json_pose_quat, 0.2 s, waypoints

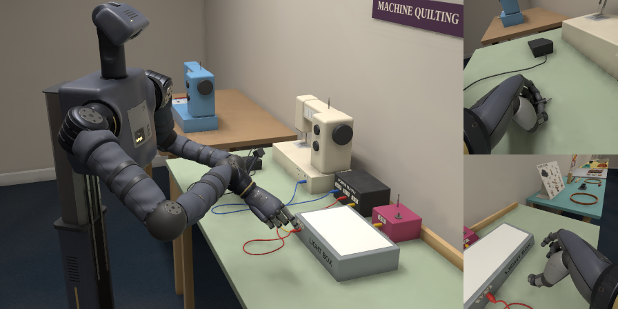R 560 -11 160, 41 46 -79, 74 -67 0, 48, tips 15 4 124, 15 89 125, 6 43 74, -10 40 66, -21 39 59. L 339 489 -2, 39 26 -88, 55 -84 0, 0, tips 18 -35 106, 19 -56 107, 7 -44 68, -9 -40 61, -21 -40 55. Base. Camera 789 -1372 894, -26 90 -36, 96 27 -1
{"right": {"position": [0.560, -0.011, 0.160], "rotation": [0.133, -0.864, -0.383, -0.299], "gripper": 0.048, "thumb": [0.015, 0.004, 0.124], "index": [0.015, 0.089, 0.125], "middle": [0.006, 0.043, 0.074], "ring": [-0.010, 0.040, 0.066], "little": [-0.021, 0.039, 0.059]}, "left": {"position": [0.339, 0.489, -0.002], "rotation": [0.070, -0.929, -0.278, -0.232], "gripper": 0.000, "thumb": [0.018, -0.035, 0.106], "index": [0.019, -0.056, 0.107], "middle": [0.007, -0.044, 0.068], "ring": [-0.009, -0.040, 0.061], "little": [-0.021, -0.040, 0.055]}, "base": [0.000, 0.000, 0.000]}

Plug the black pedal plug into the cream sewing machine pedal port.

{"right": {"rotation": [0.132, -0.865, -0.380, -0.299], "middle": [0.006, 0.043, 0.073]}, "left": {"position": [0.358, 0.504, 0.039], "rotation": [0.069, -0.930, -0.278, -0.232], "gripper": 0.001, "thumb": [0.018, -0.042, 0.102], "index": [0.020, -0.049, 0.103], "middle": [0.007, -0.044, 0.063], "ring": [-0.010, -0.041, 0.057], "little": [-0.021, -0.041, 0.052]}, "base": [0.000, 0.000, 0.001]}
